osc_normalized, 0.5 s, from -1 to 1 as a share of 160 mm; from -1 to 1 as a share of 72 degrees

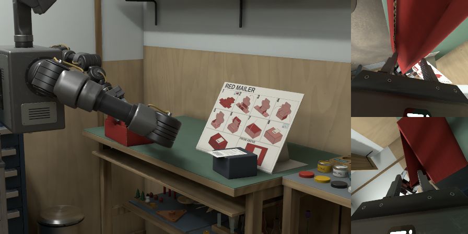R 505 63 123, 27 96 -13, -36 -2 -93, 42. L 488 139 119, 38 -56 -74, 90 5 43, 59. Base. Camera -405 -1869 530, 49 85 -19, 87 -50 0

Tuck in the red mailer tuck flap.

[-0.030, -0.329, 0.072, 0.000, 0.000, 0.000, 0.23, -0.011, -0.003, -0.064, -0.010, 0.205, 0.001, -0.01, 0.000, 0.000, 0.000]
